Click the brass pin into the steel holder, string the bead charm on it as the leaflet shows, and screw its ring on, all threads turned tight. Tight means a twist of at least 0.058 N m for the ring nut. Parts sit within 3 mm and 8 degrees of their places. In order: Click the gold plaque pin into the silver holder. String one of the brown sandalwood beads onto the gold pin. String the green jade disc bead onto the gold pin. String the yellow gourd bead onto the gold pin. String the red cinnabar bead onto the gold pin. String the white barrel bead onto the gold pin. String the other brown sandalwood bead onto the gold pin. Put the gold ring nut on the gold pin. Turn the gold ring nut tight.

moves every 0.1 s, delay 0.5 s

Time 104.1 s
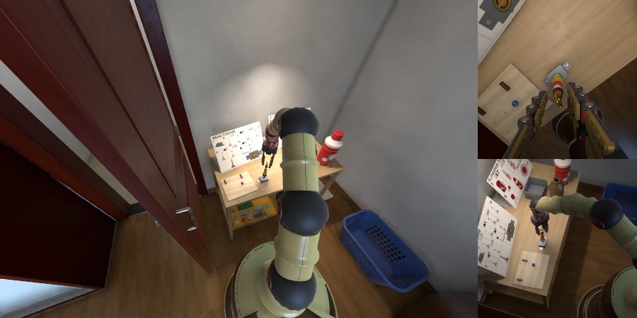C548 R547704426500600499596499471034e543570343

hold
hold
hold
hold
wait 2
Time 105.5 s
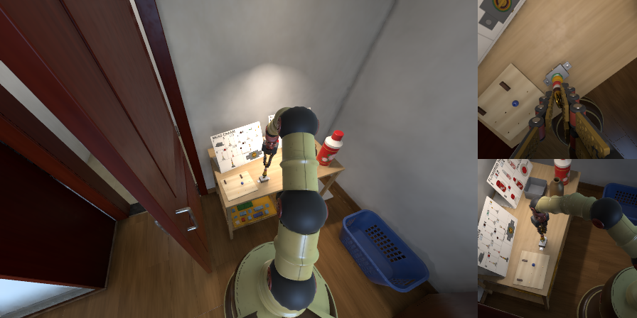C548 R547704426500600499596500471011e543569343

R500498498500556500500
R500498498500556500500
R500498498499556500500
R500498498499557500500
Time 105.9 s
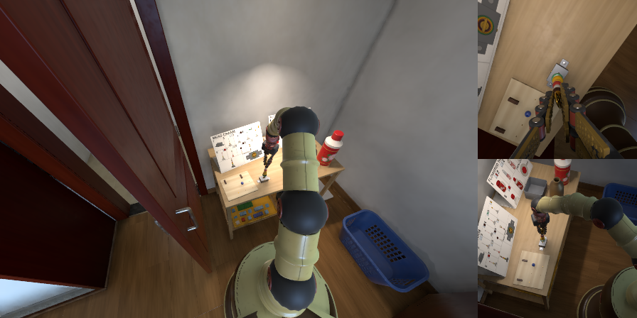C548 R547704425500600500567500426011e543569343

R500498498499557500500
R499498498499556500500
R499498498499556500500
R499498498500557500500
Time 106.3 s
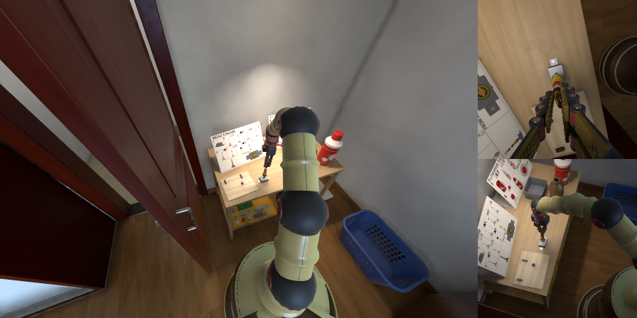C548 R547704425500600500491500400011e543569342

R499498499500557500500
R500498499500556500500
R500498499500556500500
R500498499500548500500
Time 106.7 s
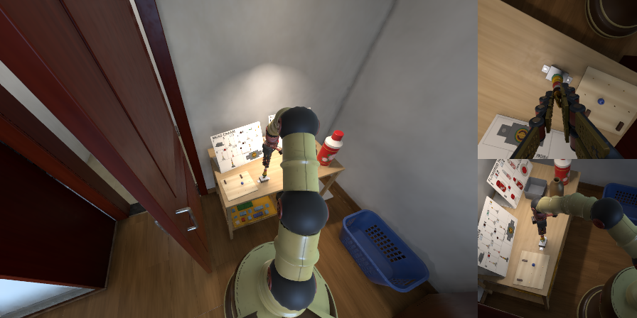C548 R547704425500600500420500440011e543569342

R499498499500533500500
R499498499500523500500
R499498498500519500500
R500498498500519500500
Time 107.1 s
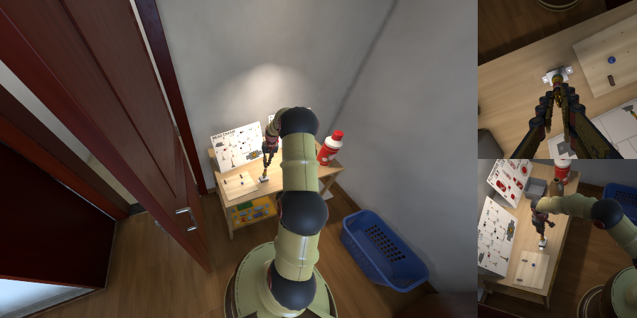C548 R547704425501600500402501518011e543569342

R500498498500519500500
R500498499500518500500
R500498499501518500500
R500498499501519500500
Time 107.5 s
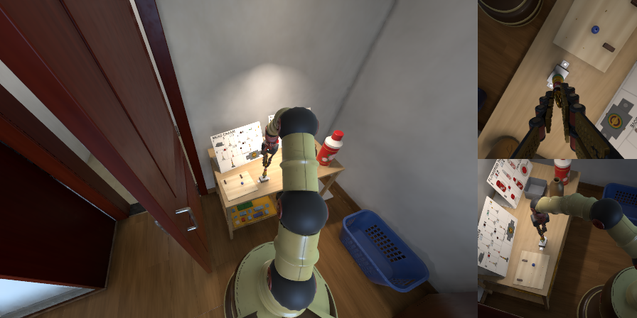C548 R547704426501600499421501562011e543570343

R499498499501519500500
R499498499500518500500
R499498499500518500500
R500498499501527500500
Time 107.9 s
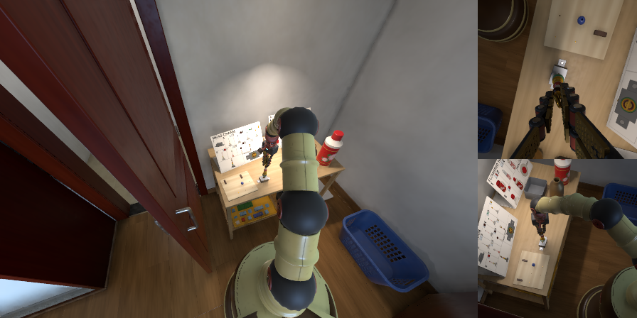C548 R547704425501600499441501581011e543570343

R500498498501542500500
R500498498501552500500
R500498499500555500500
R500498499500556499500
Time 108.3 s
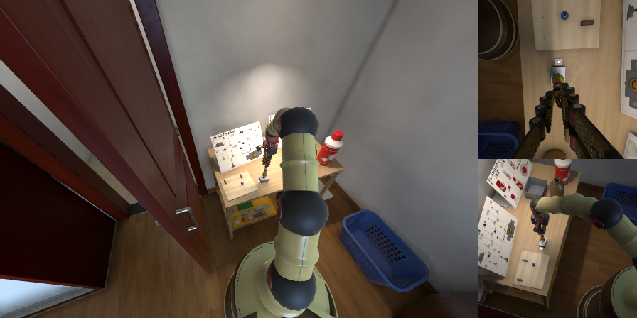C548 R547704426500600499466501594011e543570343

R499498499500557499500
R499498498501556499500
R500498498501556499500
R500498498500544499500
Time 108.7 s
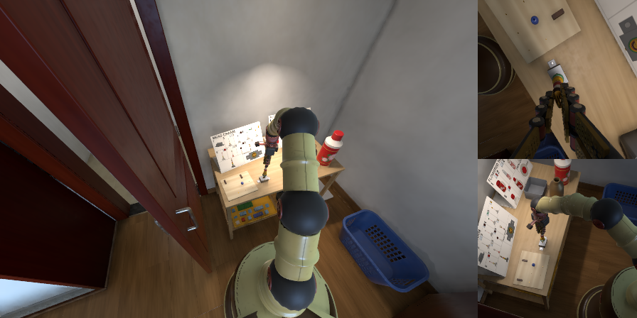C548 R547704425500600500528500596011e543570343

R500498499500522500500
hold
hold
R500498498500500499500
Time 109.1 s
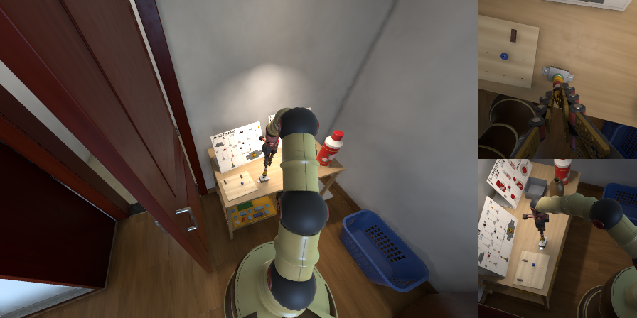C548 R547704425500600500590500544011e543570342

hold
hold
R500498498500500499523
hold
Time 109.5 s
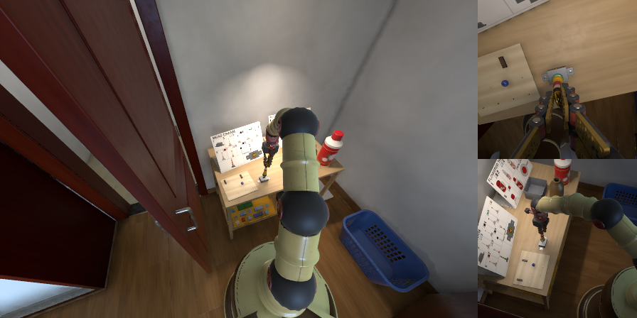C548 R547704425500600500599500516011e543570342

hold
hold
R499498499
Re500502508
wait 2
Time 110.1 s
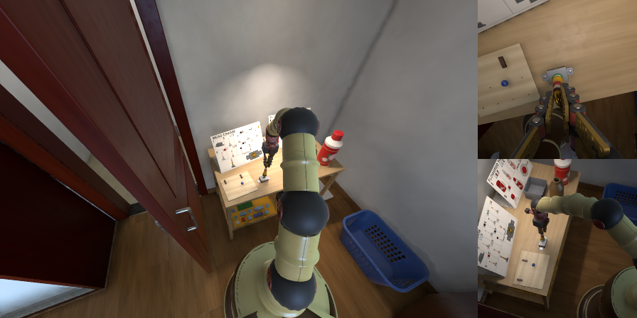C548 R547704425500600500599500516016e543570342

R499498499500487500500
R499498498500465500500
R500498498500450500500
R500498499500445500500
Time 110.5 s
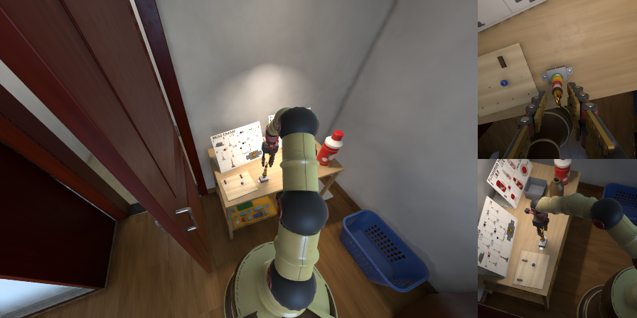C548 R547704425501600500599500516034e543569343

R500498499500444500500
R499498499500443500500
R499498498500443500500
R500498498500444500500
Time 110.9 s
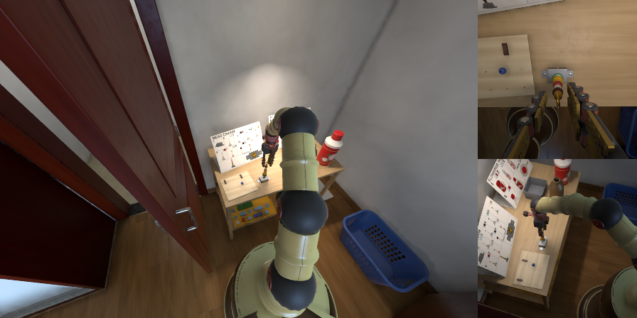C548 R547704425501600500583500556034e543569343

R500498498499444500500
R500498499499444500500
R499498499500444500500
R500498499500444500500
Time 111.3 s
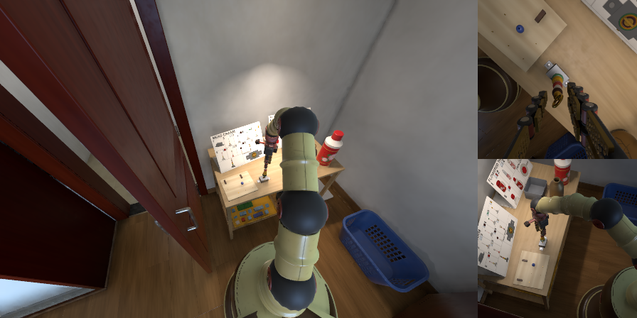C548 R547704425501600500514500599034e543569342

R500498499500443500500
R500498499500443500500
R499498499500444500500
R499498499500444500500
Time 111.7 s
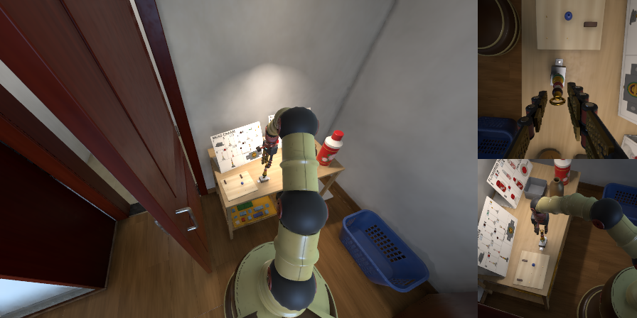C548 R547704425501600500437501578034e543569343

R499498499500444500500
R500498498500444500500
R500498498500444500500
R500498499500443500500
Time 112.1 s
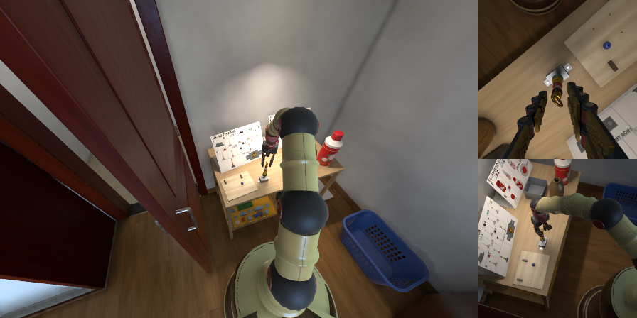C548 R547704425500600500400500505034e543569343

R500498499500443500500
R499498499500444500500
R499498498500444500500
R499498498500444500500
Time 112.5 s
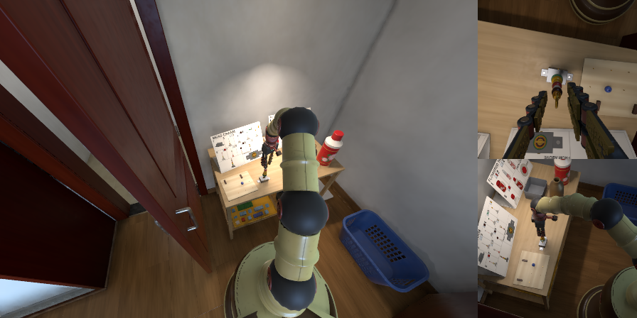C548 R547704425500600500429500430034e543569342

R500498498500444500500
R500498499500444500500
R500498499500443500500
R499499498500443500500
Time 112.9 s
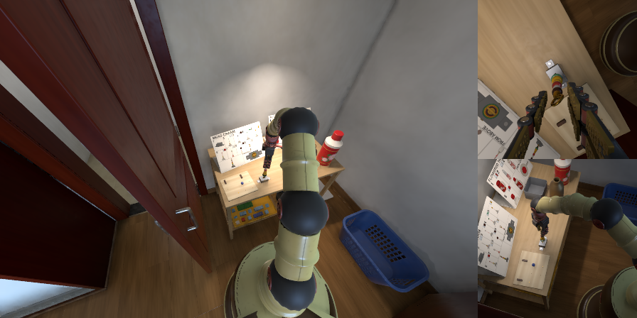C548 R547704425500600500504500400034e543570342

R499498498500456500500
R499498498500479500500
R500498499
hold
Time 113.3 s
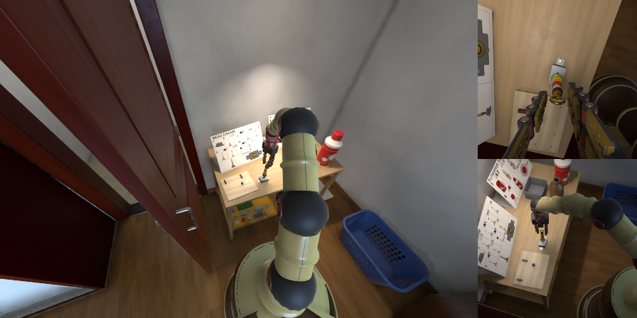C548 R547704426500600499577499436034e543570343

R500498499500500500500
Re499499505
hold
hold
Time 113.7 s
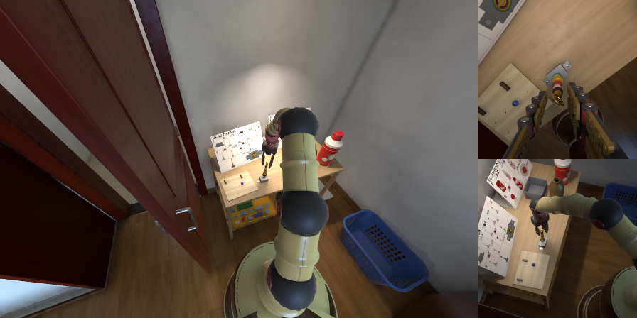C548 R547704425500600499596499471034e543570343

hold
R499498498501500500466
hold
R500498498500500500500
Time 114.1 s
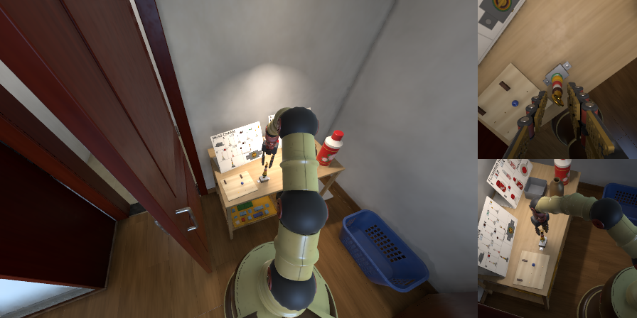C548 R547704426500600499596499471034e543569343

R500498499
hold
hold
hold
hold
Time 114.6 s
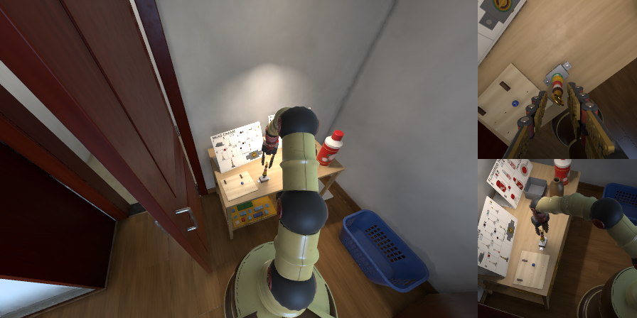C548 R547704425500600500596500471031e543569343

R500498498500513500500
R500498499500535500500
R500498499500550500500
R500498499500555499500
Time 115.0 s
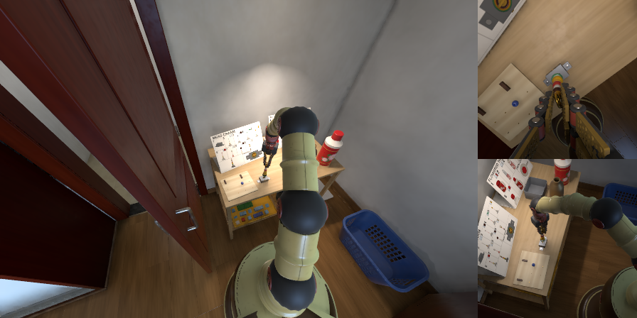C548 R547704425500600499596500471012e543569343

R499498498500556499500
R499498498500556499500
R500498498500557499500
R500498498500557500500
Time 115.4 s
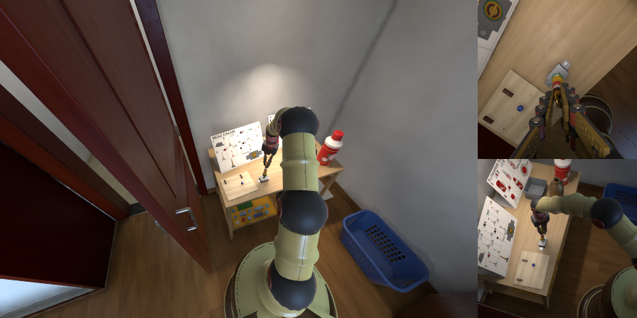C548 R547704425500600499581500441011e543569343

R500498498500556500500
R500498498499556500500
R499498499499557500500
R499498499500557500500
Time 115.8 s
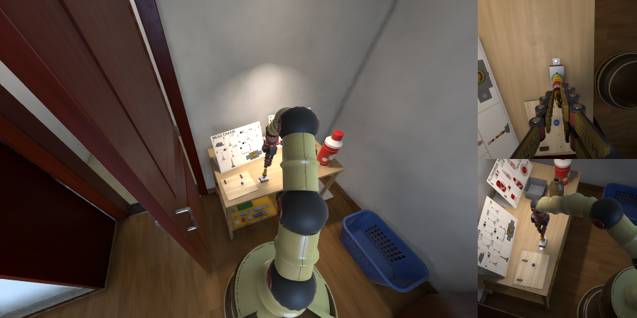C548 R547704425500600500512500401011e543569342

R499498498500556500500
R500498498500556500500
R500498499500556500500
R499498499500557500500
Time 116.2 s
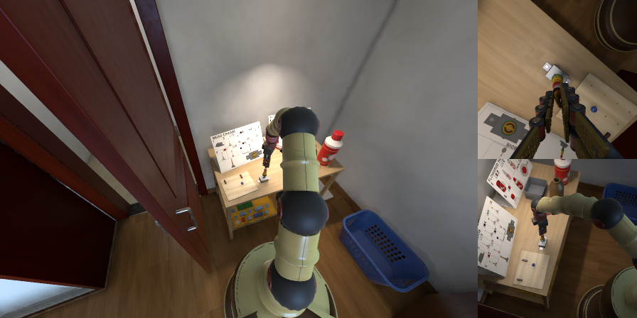C548 R547704425500600500434500425011e543569342

R499498499500548500500
R499498499500533500500
R500498498500523500500
R500498498500519500500
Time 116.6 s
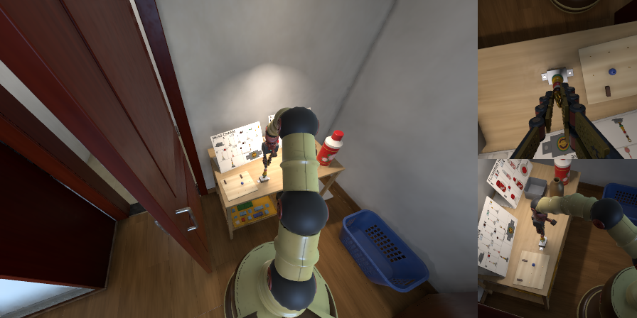C548 R547704425501600500400501498011e543569343

R500498498501518500500
R500498499501519500500
R500498499500527500500
R499498499500541500500
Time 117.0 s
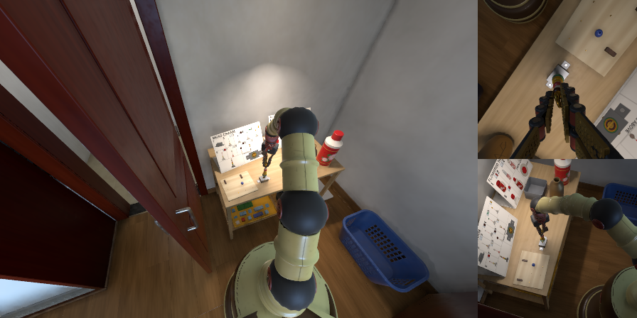C548 R547704426501600499417501556011e543570343

R499498499501552500500
R499498499501556500500
R500498499501548500500
R500498499500534500500
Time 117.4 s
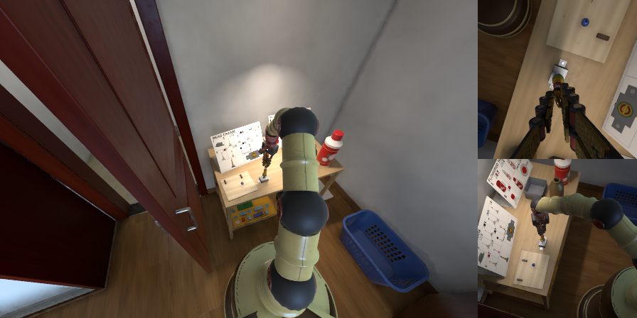C548 R547704425500600500437501578011e543570343

R500498498500523499500
R500498498500519499500
R499498498501518499500
R500498498501518500500
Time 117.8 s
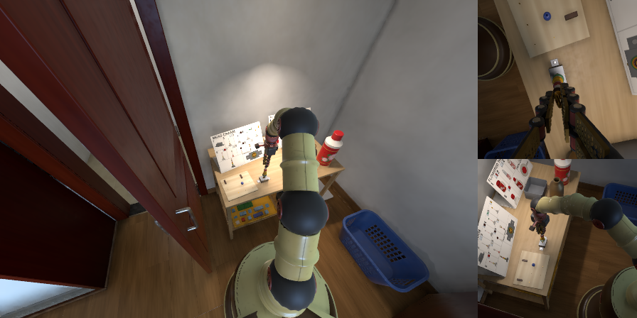C548 R547704426500600499506501600011e543570343

R500498499500527500500
R500498499500542500500
R499498499500552499500
R499498498500555499500
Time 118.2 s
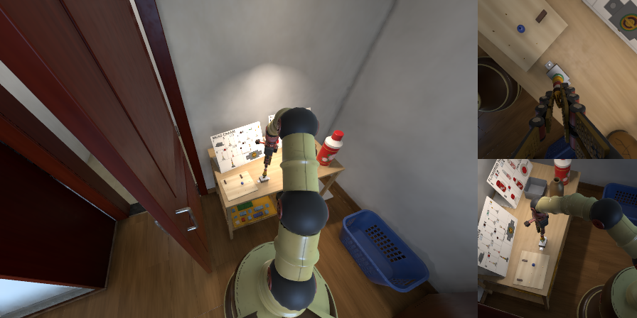C548 R547704425500600499541501591011e543570342

R500498498500544499500
R500498498500522499500
hold
hold
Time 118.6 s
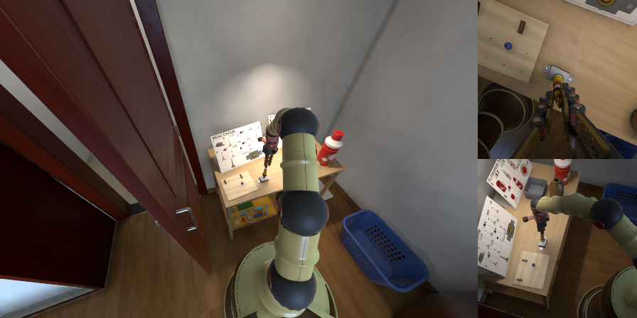C548 R547704425500600499579501561011e543570342

R500498498500500500523
hold
hold
hold
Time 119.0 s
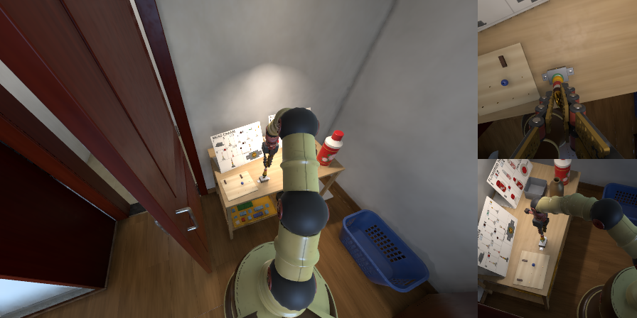C548 R547704425500600500599500516011e543570342

R499498499500500499500
hold
hold
hold
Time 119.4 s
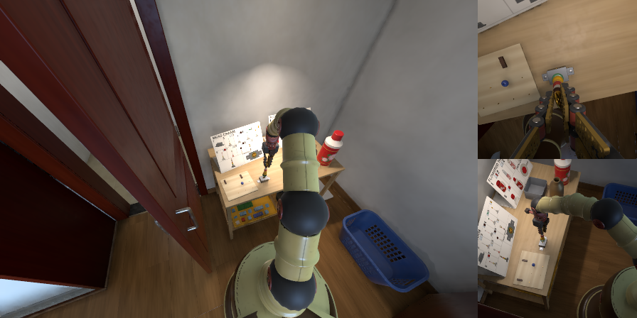C548 R547704425499600500599501515011e543570342

R500498498500496500500
R500498498500477500500
R500498499500456500500
R500498499500446500500
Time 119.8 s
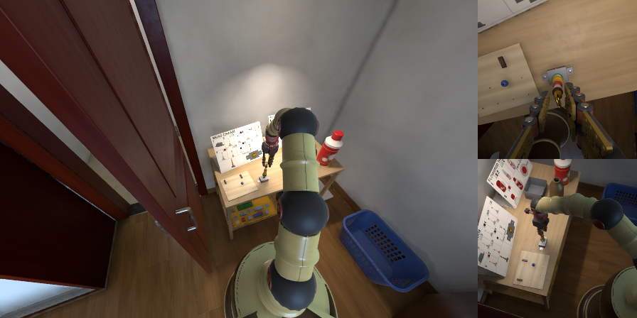C548 R547704425500600500599500515033e543570342

R499498499500444500500
R499498498500443500500
R500498498500443500500
R500498498500444500500
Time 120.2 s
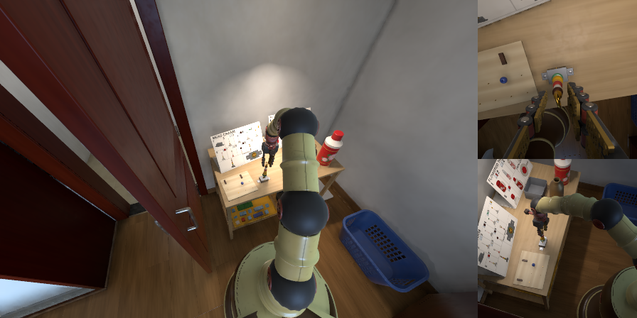C548 R547704425500600500593500537034e543570342

R500498499500444500500
R499498499500444500500
R499498499500444500500
R500498499500444500500
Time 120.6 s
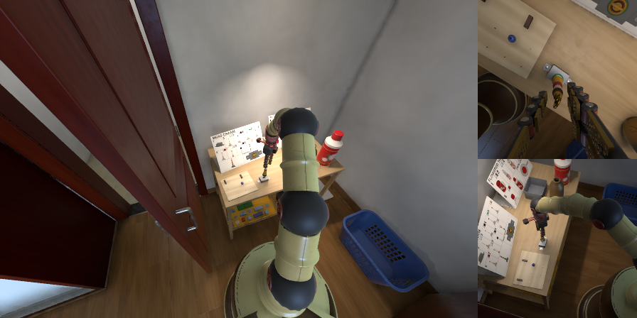C548 R547704425500600500535500594034e543570342

R500498499500444500500
R500498498500443500500
R500498498500443500500
R500498499500444500500
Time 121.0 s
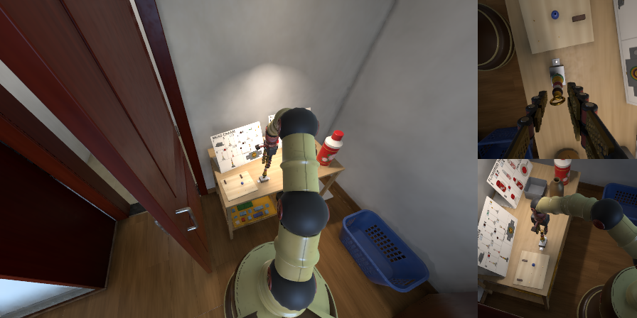C548 R547704425500600500454500589034e543570342

R499498499500444500500
R499498499500444500500
R499498499500444499500
R500498499500444499500
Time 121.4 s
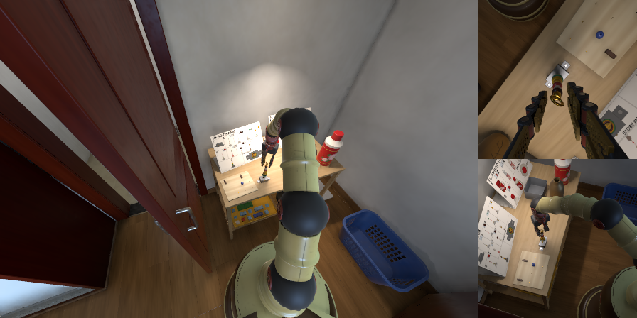C548 R547704425500600500403500526034e543570342

R500498498500443500500
R500498498500443500500
R500498499500444500500
R499498499500444500500
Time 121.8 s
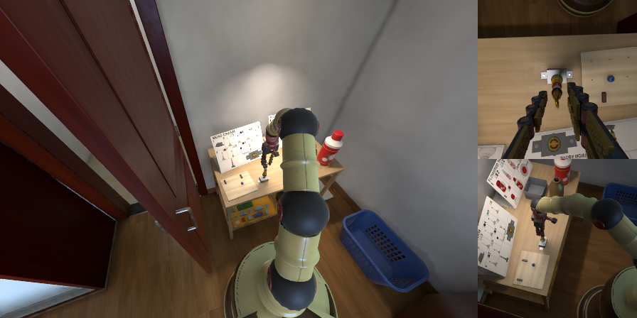C548 R547704425500600500416500446034e543570342

R499498499500444500500
R499498498500444500500
R500498498500444500500
R500498498500443500500
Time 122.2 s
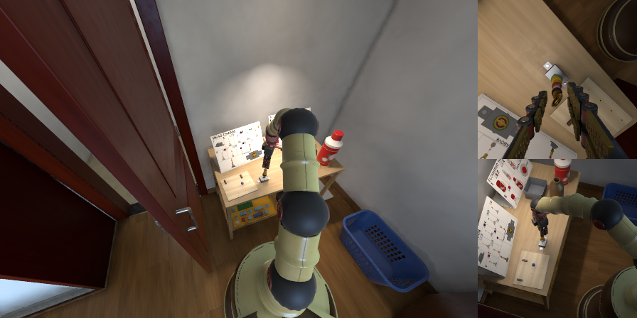C548 R547704425500600500483500401034e543570342

R500498499500447500500
R499498499500467500500
R499498499500488500500
hold
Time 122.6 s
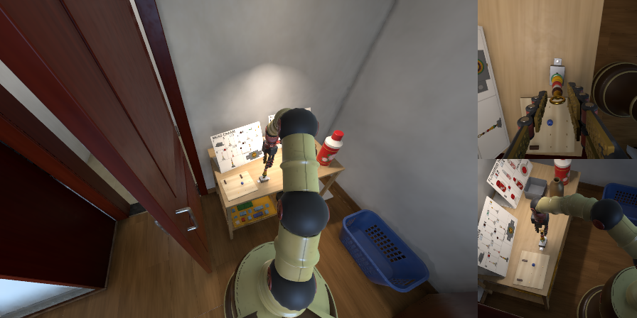C548 R547704425500600499561499421034e543570342

hold
R500498498500500500466
hold
hold
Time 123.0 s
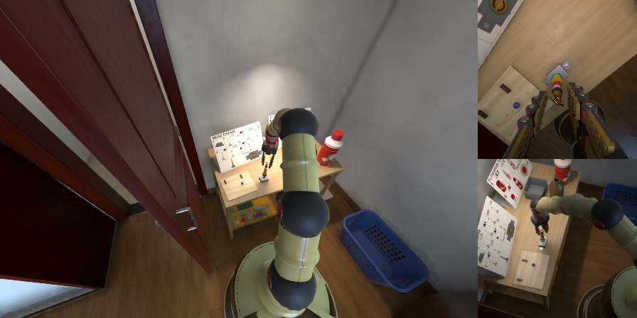C548 R547704425501600499596499471034e543570342

hold
hold
hold
hold
hold
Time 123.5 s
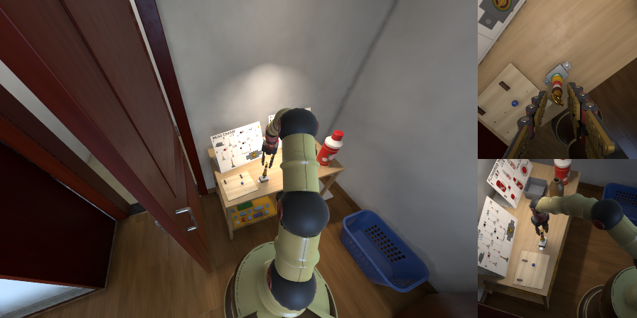C548 R547704425500600499596499471034e543570342

hold
hold
R500498499500504500500
R500498499500524500500
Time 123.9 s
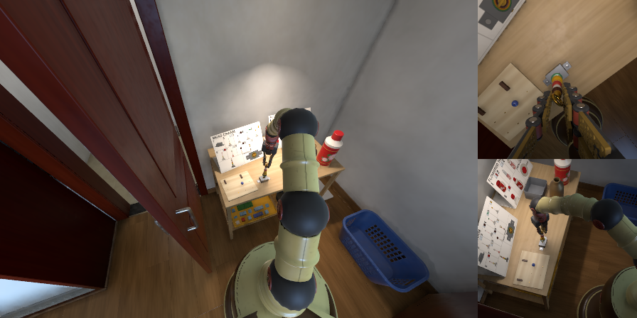C548 R547704425500600499596499471012e543570342

R499498499500544500500
R499498498500554499500
R499498498500556499500
R500498498500556500500
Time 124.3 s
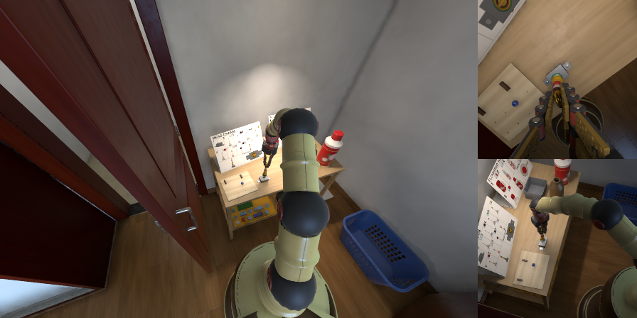C548 R547704425500600499595500469011e543570342

R500498498500556500500
R500498498500557500500
R500498498500557500500
R499498499499556500500
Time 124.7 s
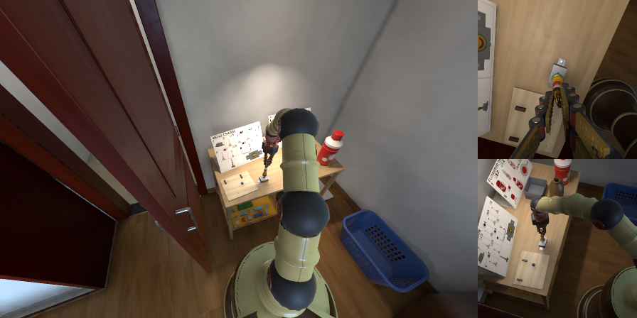C548 R547704425500600500550500414011e543570342

R499498499499556500500
R499498499500556500500
R500498498500557500500
R500498498500557500500
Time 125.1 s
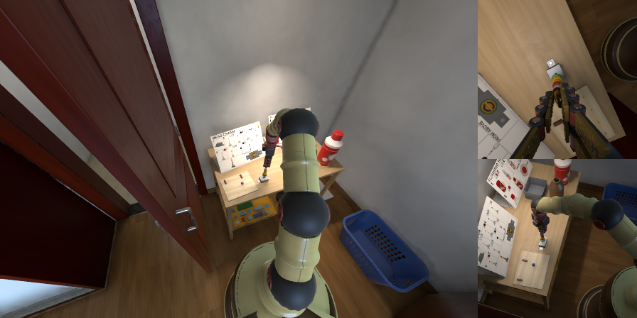C548 R547704425500600500470500405011e543570342

R499498498500556500500
R499498498500556500500
R499498499500556500500
R500498499500557501500
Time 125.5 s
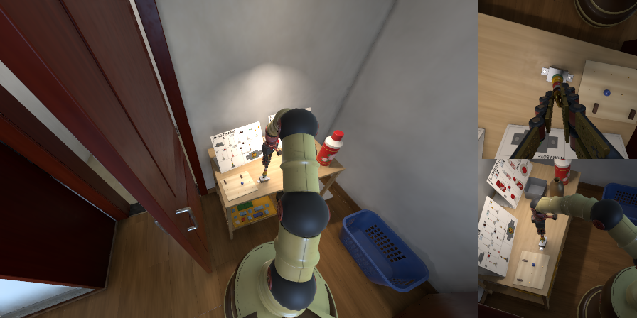C548 R547704425501600500409501458011e543570342

R500498499501554501500
R500498498501541500500
R499498498501527500500
R499498499500520500500
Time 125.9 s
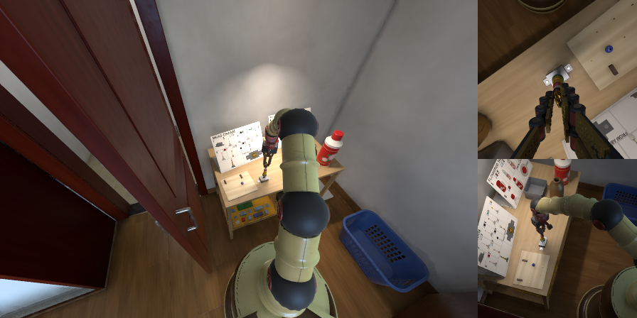C548 R547704425501600499408501538011e542570342

R499498499500519500500
R500498499500518500500
R500498499501518500500
R500498499501519500500
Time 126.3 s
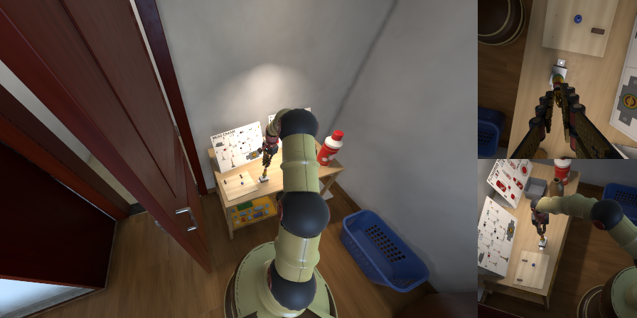C548 R547704425500600500447500585011e543570342

R499498499501519500500
R499498499500518499500
R500498499500518499500
R500498499501519500500
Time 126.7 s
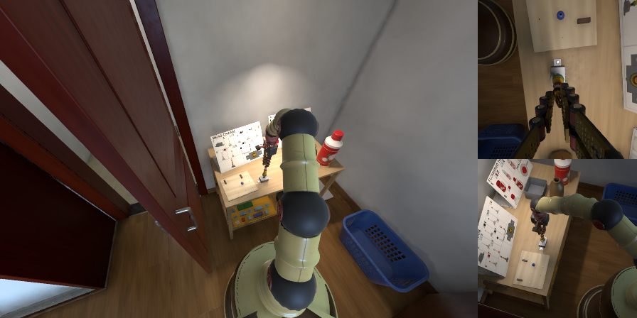C548 R547704425500600499472501596011e543571342

R500498498501521500500
R500498498501534500500
R500498499500548499500
R500498499500555499500
